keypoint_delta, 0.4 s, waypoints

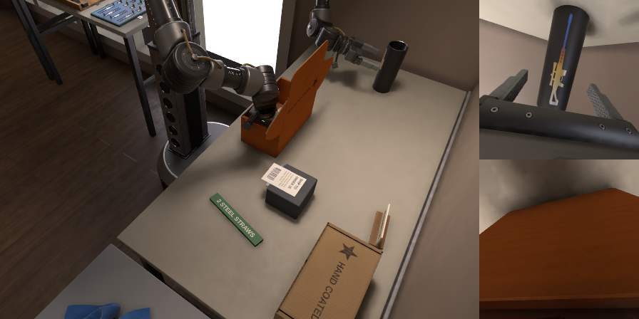R 116 860 844, 17 98 9, -82 9 57, 89. L 547 754 1170, 93 27 -24, 25 0 97, 106. Base. Camera 884, 1 76 65, 100 -1 0

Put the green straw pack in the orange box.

R498499499 L500500500
